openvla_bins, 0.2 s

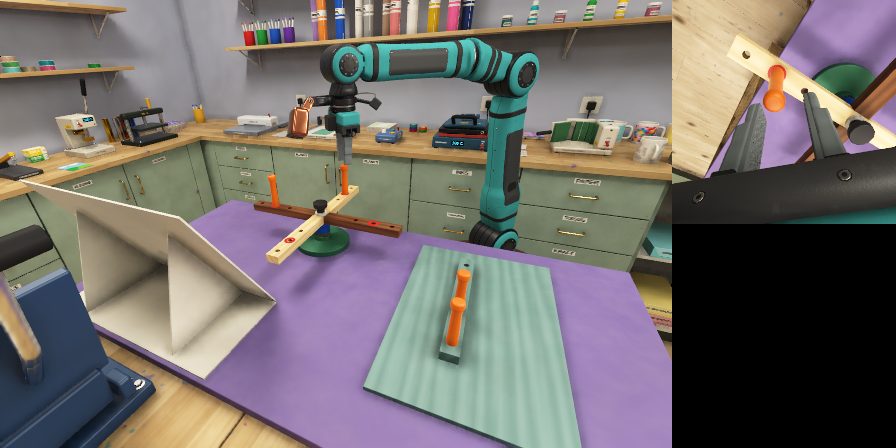R 23 -177 860, 5 88 47, 33 43 -84, 34. Camera 440, -5 -88 -47

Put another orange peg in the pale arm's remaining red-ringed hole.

142 141 99 128 123 126 80
